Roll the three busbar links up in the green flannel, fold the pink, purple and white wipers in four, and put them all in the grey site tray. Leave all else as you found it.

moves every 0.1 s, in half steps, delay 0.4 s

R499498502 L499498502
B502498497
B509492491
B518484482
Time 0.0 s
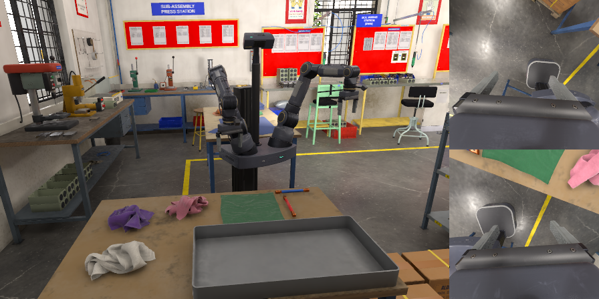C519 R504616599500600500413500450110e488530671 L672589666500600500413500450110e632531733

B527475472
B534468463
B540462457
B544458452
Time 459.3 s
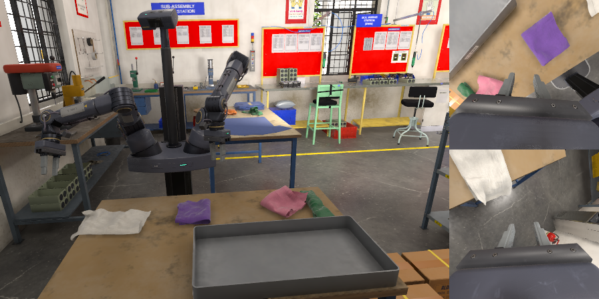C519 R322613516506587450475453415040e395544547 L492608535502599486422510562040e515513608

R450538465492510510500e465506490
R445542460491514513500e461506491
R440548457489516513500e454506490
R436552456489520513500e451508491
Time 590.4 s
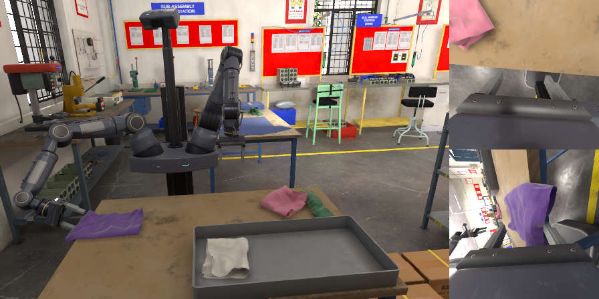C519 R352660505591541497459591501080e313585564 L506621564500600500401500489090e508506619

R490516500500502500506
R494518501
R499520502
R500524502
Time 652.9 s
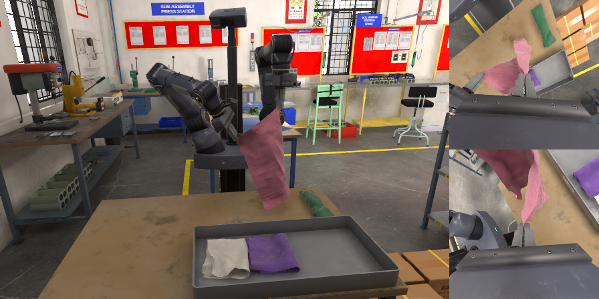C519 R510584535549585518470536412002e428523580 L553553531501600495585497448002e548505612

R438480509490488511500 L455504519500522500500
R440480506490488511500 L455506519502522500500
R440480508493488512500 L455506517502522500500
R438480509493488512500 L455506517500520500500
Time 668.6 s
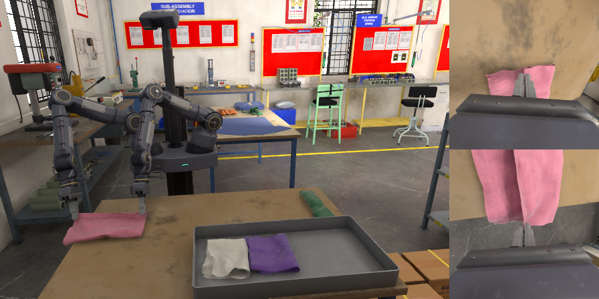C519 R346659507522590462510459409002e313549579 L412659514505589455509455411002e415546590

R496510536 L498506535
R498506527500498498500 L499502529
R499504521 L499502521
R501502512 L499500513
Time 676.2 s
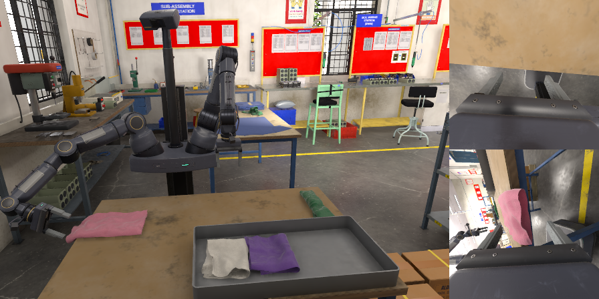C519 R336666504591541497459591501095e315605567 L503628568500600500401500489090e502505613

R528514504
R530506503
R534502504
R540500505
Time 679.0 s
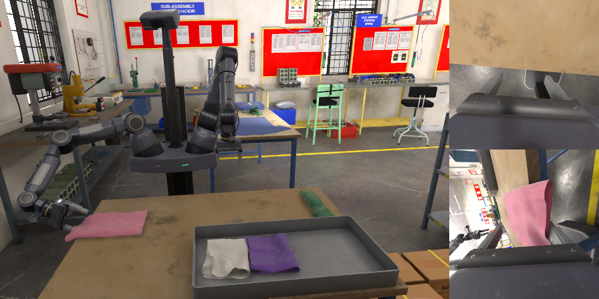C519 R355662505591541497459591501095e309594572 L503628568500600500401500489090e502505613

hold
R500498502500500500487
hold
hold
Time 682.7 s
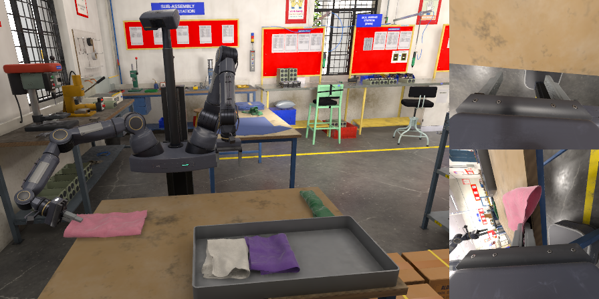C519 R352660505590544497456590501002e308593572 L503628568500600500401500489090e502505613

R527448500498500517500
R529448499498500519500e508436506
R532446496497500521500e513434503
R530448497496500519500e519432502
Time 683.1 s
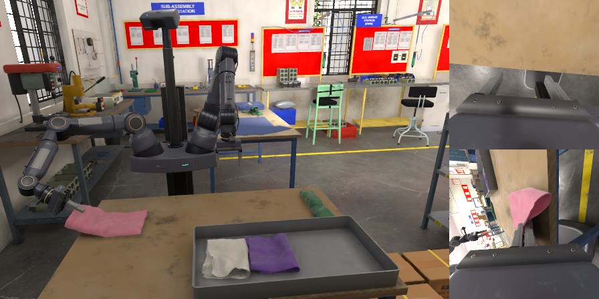C519 R356649505586552496448586500002e307579574 L503628568500600500401500489090e502506613

R530446497498500519500e526428498
R531444499499500521500e529430499
R531444499497500523500
R529444499497500521500
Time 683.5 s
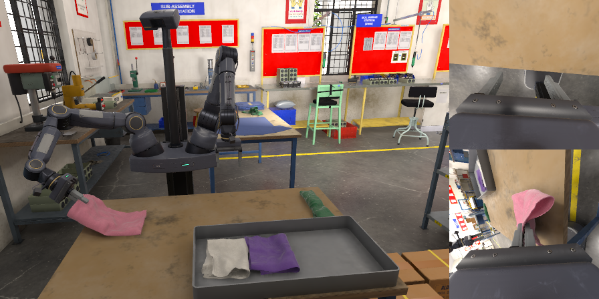C519 R362638505578563495437578499002e308565576 L503628568500600500401500489090e502505613

R527444500497500521500
R529442499497500521500
R527442500497500523500
R524440498497500523500
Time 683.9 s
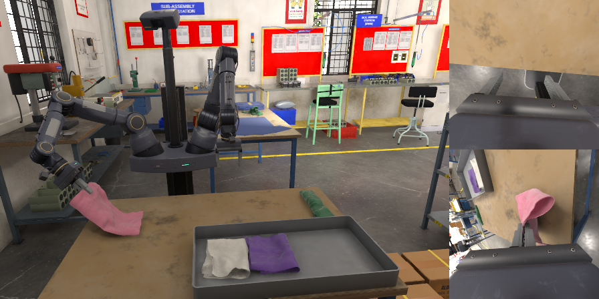C519 R367629504569572494428569498002e314551576 L503628568500600500401500489090e502505613

R522440497499500521500
R518442498498498519500
R516436498498498519500
R512430499496500519500
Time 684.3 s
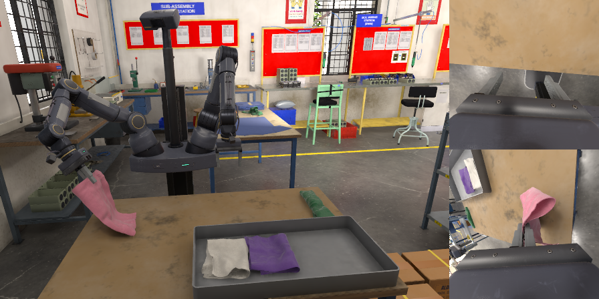C519 R373616503555583493417555497002e322537577 L503628568500600500401500489090e502505613

R512426497496502519500
R512422497497500521500 L500500502
R512422497499500521500
R510426498498500519500
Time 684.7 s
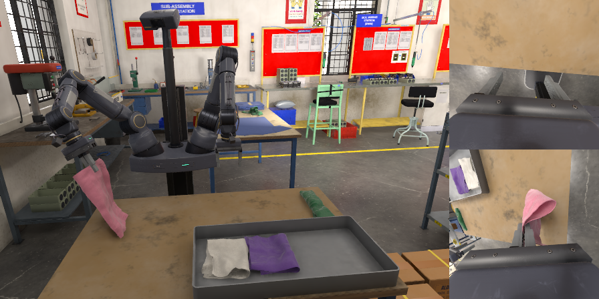C519 R377603502544590492410543496002e330528579 L503628568500600500401500489090e502505613

R508436498499500515500
R506444501499500513500
R506458501498500511500
R504472499e505500495
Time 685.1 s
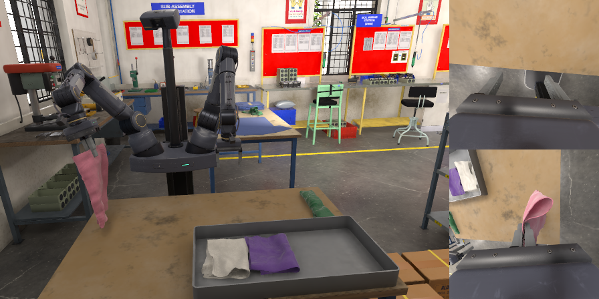C519 R379590502532594490405531496002e338521581 L503628568500600500401500489090e502505613

R502486500e499504494
R499496502500500502500
hold
hold
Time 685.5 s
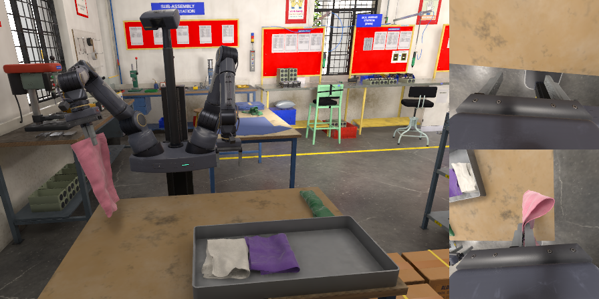C519 R381578501522597489403522495002e342518582 L503628568500600500401500489090e502505613

R500498502
hold
hold
hold
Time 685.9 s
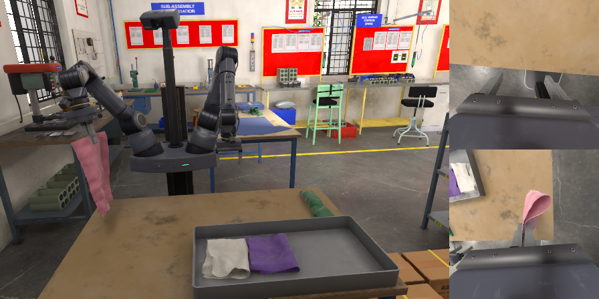C519 R381577501521597490402521496002e342518581 L503628568500600500401500489090e502505613

hold
B502505500
B505513500
B508523500
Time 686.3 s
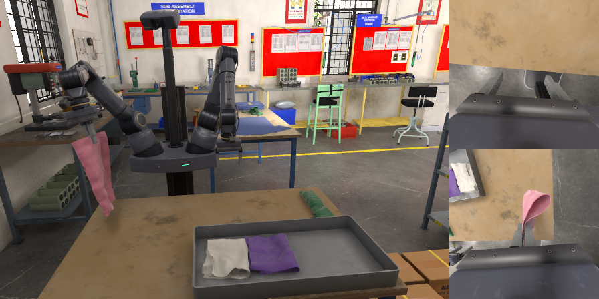C519 R381577501521597490402521495002e342518581 L503628568500600500401500489090e502505613

B511533499
B515541499
B518549499
B520555500
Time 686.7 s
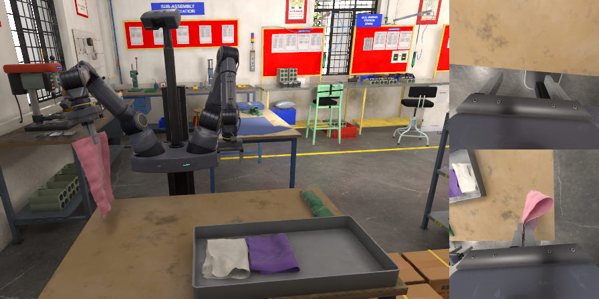C519 R383577500522597490402521496002e344519580 L506628567500600500401500489090e504505612

B521561499
B523565499
B524568499
B525569500
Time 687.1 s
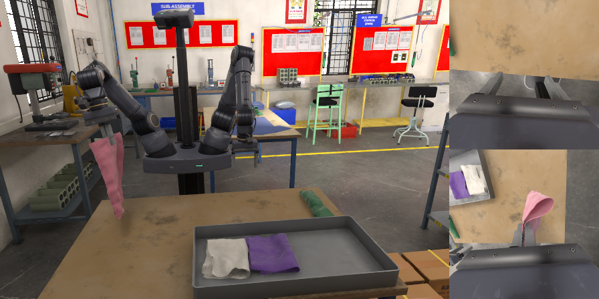C519 R399577496521597489402521496002e361519576 L521628563500600500401500490090e521505608

B525569499
B524567499
B522563499
B521559500
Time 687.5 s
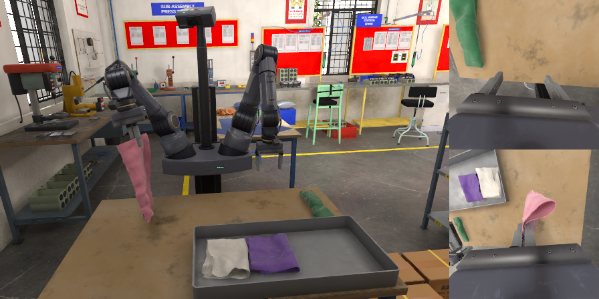C519 R425577490521597489402521496002e387519570 L548628556500600500401500490090e548505602

B519552500
B517546499
B514539499
B510530500
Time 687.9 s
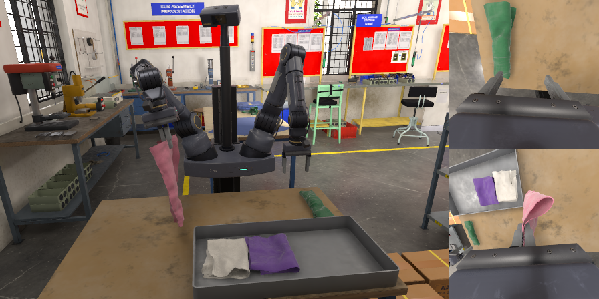C519 R457577483521597489402521496002e415518564 L580628549500600500400500490090e576505595

B507519500
B503510500
hold
hold
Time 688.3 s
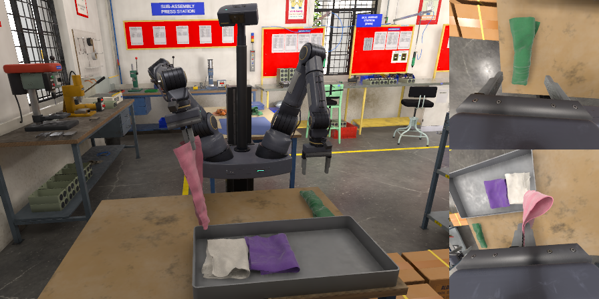C519 R476577478521597489402521496002e435518559 L598628544500600500400500490090e596505590

hold
hold
hold
hold
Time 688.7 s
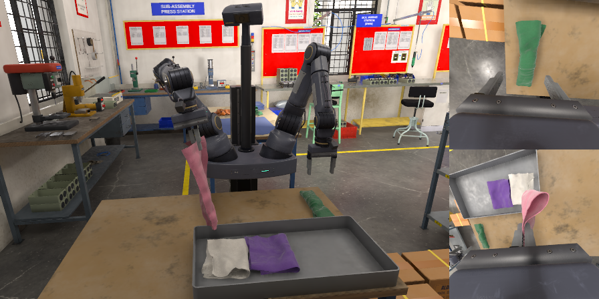C519 R479577477521597489402521496002e441518558 L602628543500600500400500490090e602505589

hold
hold
hold
hold
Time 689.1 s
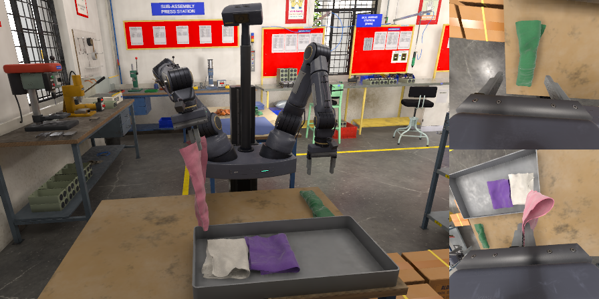C519 R479577477521597489402521496002e441519558 L602628543500600500400500490090e602505589

hold
hold
hold
hold
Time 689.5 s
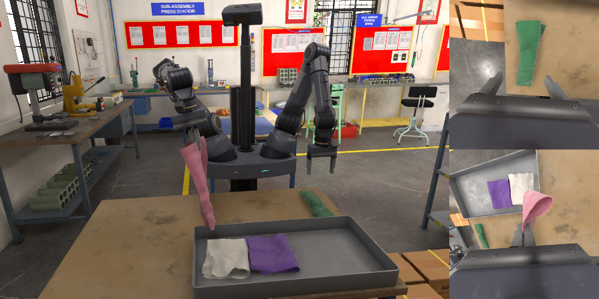C519 R479577477521597489402521496002e441519558 L602628543500600500400500490090e602505589

hold
hold
hold
hold
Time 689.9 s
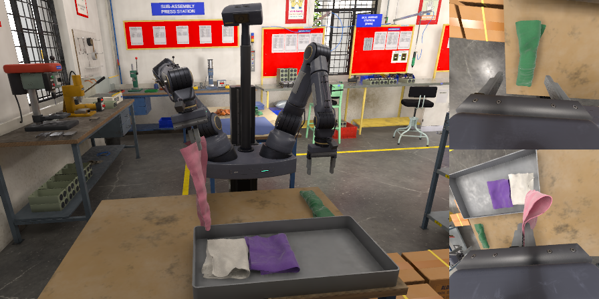C519 R479577477521597489402521496002e441519558 L602628543500600500400500490090e602505589

hold
hold
hold
hold
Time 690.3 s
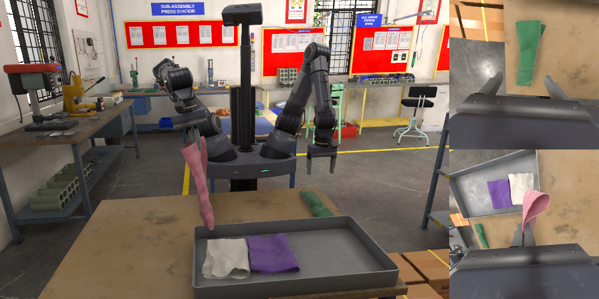C519 R479577477521597489402521496002e441519558 L602628543500600500400500490090e602505589

hold
hold
hold
hold
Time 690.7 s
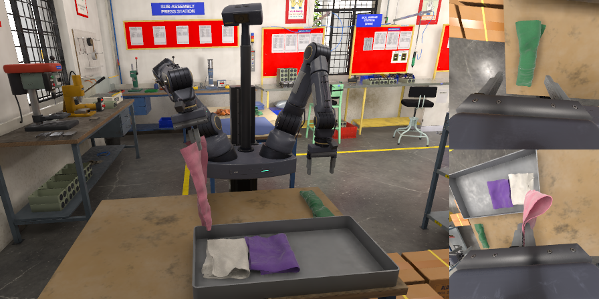C519 R479577477521597489402521496002e441519558 L602628543500600500400500490090e602505589

hold
hold
hold
hold
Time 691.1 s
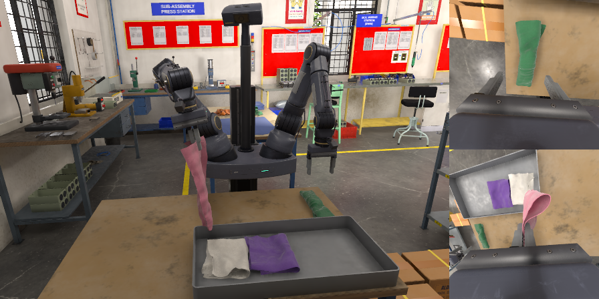C519 R479577477521597489402521496002e441519558 L602628543500600500400500490090e602505589

hold
hold
hold
hold
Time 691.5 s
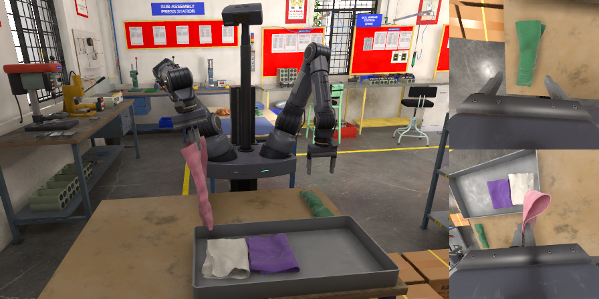C519 R479577477521597489402521496002e441519558 L602628543500600500400500490090e602505589

L498512500502500500500
L496526501504500501500
L494544499506500501500
L493560498506498501500
L491572496509498502500
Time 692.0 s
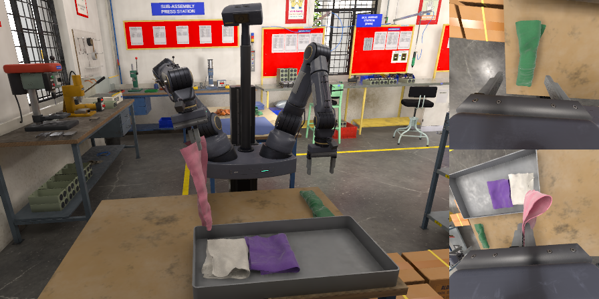C519 R479577477521597489402521496002e441519558 L602628543500600500400500490090e602505589

L491576496509500502500
L493570498506500501500
L496562501504500501500
L496552501
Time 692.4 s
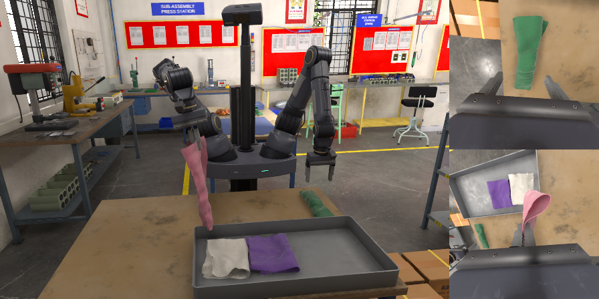C519 R479577477521597489402521496002e441519558 L600639542500600505401500489090e600508577

L499546502
L499542502
L499540502
L499534504
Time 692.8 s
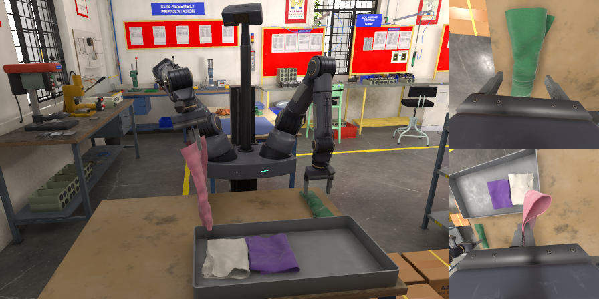C519 R479577477521597489402521496002e441518558 L599651542499600510401500490090e599518559

L501530504
L501522504
L500514502
L499506502
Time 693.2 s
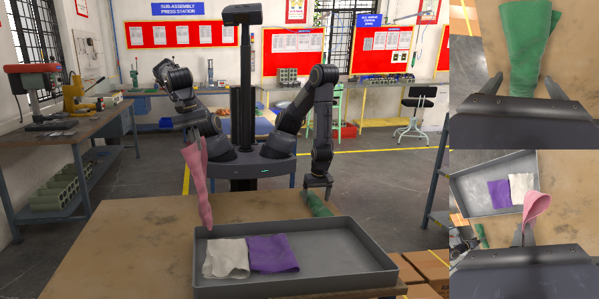C519 R479577477521597489402521496002e441518558 L599661542499600510401500490090e599525550

hold
hold
hold
hold
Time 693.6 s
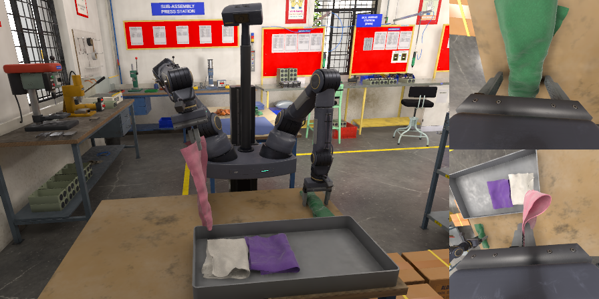C519 R479577477521597489402521496002e441518558 L599666542499600510401500490090e600530546

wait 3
L500498502500500500460
L500498502500500500460
L500500502500500500460
hold
hold
L499498502500500500460
L499498502500500500460
L500498502500500500490
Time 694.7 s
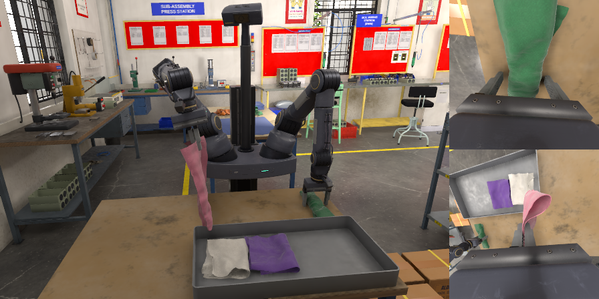C519 R479577477521597489402521496002e441518558 L599666542499600510401500490082e599530546

L500498502500500500490
L500500502500500500490
L500500502500500498490
hold
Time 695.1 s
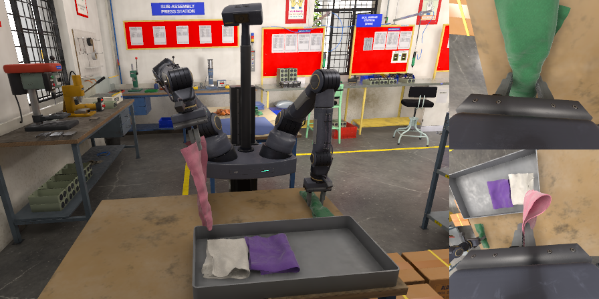C519 R479577477521597489402521496002e441518558 L598666542499599510401500490047e599530545

hold
hold
L500500502500500500500
hold
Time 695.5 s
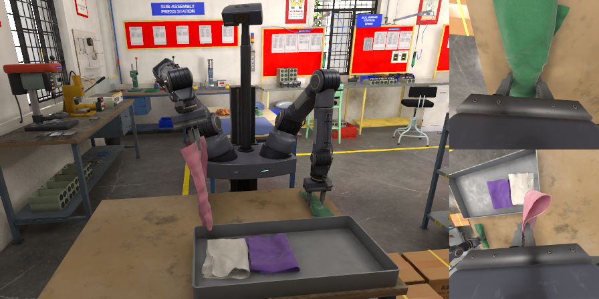C519 R479577477521597489402521496002e441518558 L598666542499600510401500490047e599530546

hold
L502494501
L500488500
L500478500
L500468500
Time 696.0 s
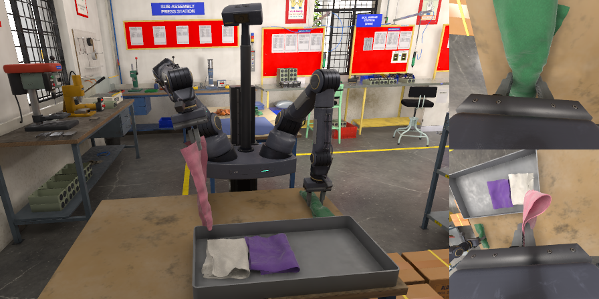C519 R479577477521597489402521496002e441518558 L598666542499600510401500490047e599530545

L500462500
L498458499
L497456497
L497448495
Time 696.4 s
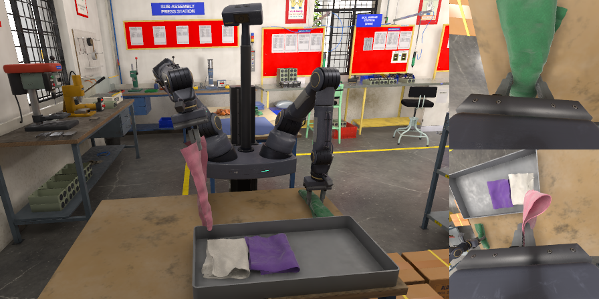C519 R479577477521597489402521496002e441518558 L598664542498599510401499490048e600528547

L496440491
L495434487
L492430483
L491426482
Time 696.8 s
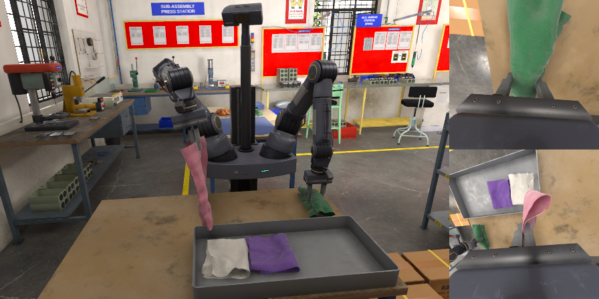C519 R479577477521597489402521496002e441518558 L598656541499600510401500490047e598522553

L491430482
L491438482
L494450485
L496466491
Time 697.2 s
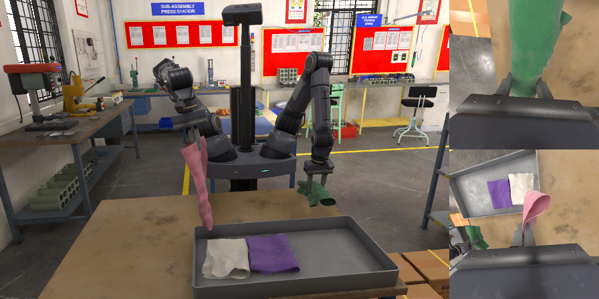C519 R479577477521597489402521496002e441518558 L597642538499600510401500490047e597514564

L497482497
L498492500
hold
hold
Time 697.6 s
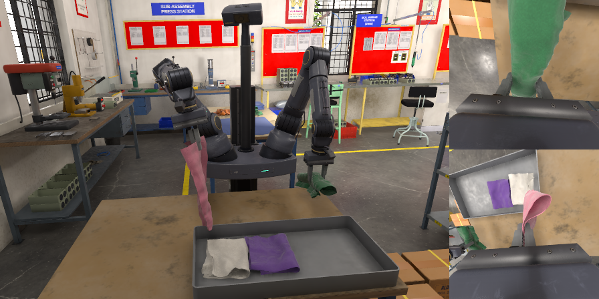C519 R479577477521597489402521496002e441518558 L595631535499599510401500490047e597509574

hold
hold
hold
hold
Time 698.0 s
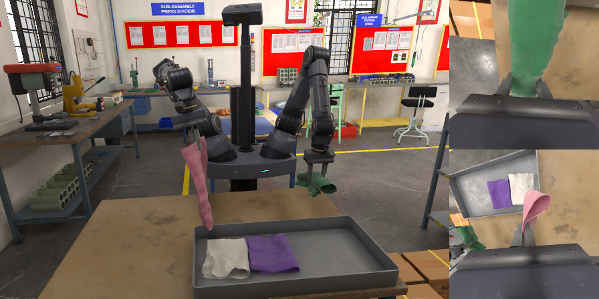C519 R479577477521597489402521496002e441518558 L595630534499600510401500490047e597508575

hold
L500496502
hold
L500496500500502500500
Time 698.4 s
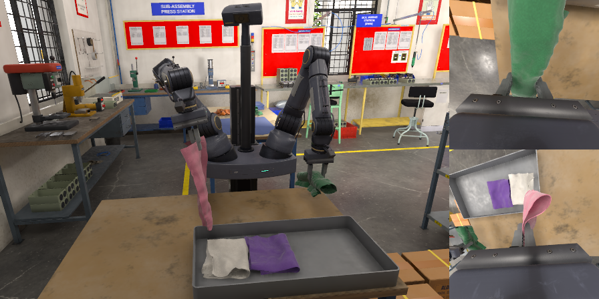C519 R479577477521597489402521496002e441518558 L595630534499600510401500490047e597508575

L500494498500504500500
L499494494500510500500
L500492490500514500500
L498492484500520500500
L497490480500524500500
L497490478500528500500
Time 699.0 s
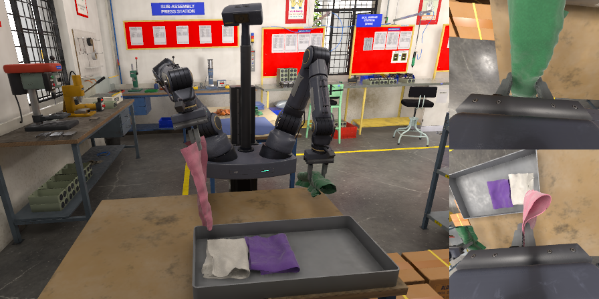C519 R479577477521597489402521496002e441518558 L595630534499599510400500492047e597509575

L496488474500532500500
L497490472500534500500
L497490470500536500500
L497490470498536500500
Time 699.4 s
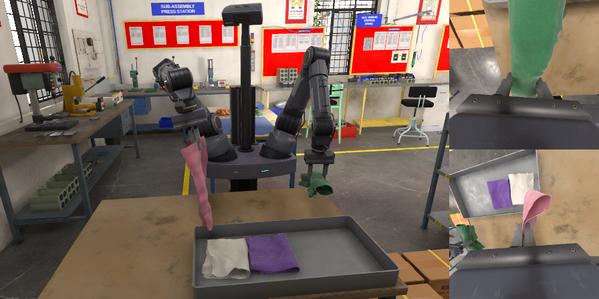C519 R479577477521597489402521496002e441518558 L594629530501599510400500506047e597509573

L495488470498538500500
L495490470500538500500
L494490468500538500500
L496492468500538500500
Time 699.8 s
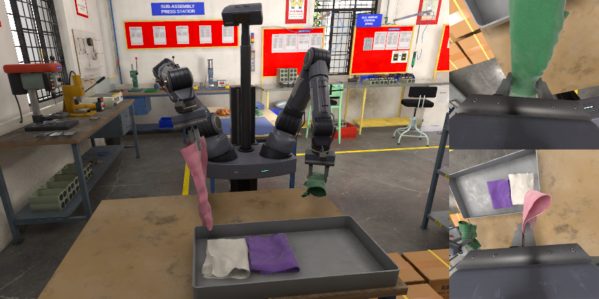C519 R479577477521597489402521496002e441518558 L594628524503599510405500531047e597510570

L497492470500538500500
L497494472500536500500
L497494472500534500500
L497496472500534500500
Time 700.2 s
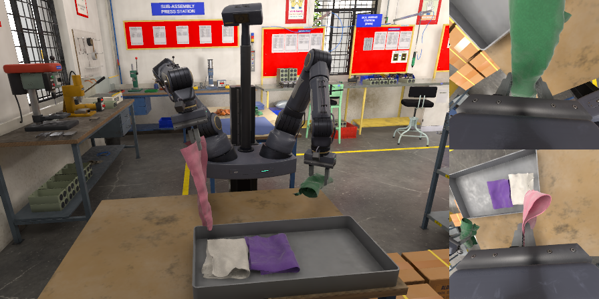C519 R479577477521597489402521496002e441518558 L593627517505600508417500555047e597512567

L495496472498534500500
L495496470498536500500
L496496468500538498500
L496496468500538500500
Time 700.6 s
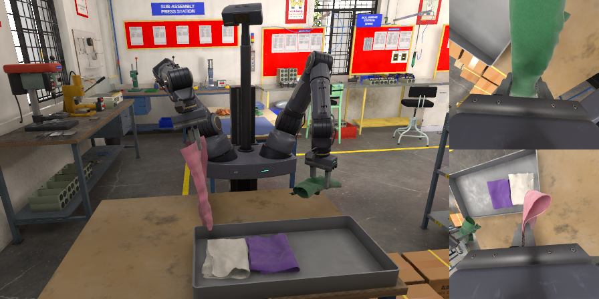C519 R479577477521597489402521496002e441518558 L592627511507599507434499575047e597514564

L496496468500538500500
L494496468500540500500
L494496468500540500500
L496496468498538500500
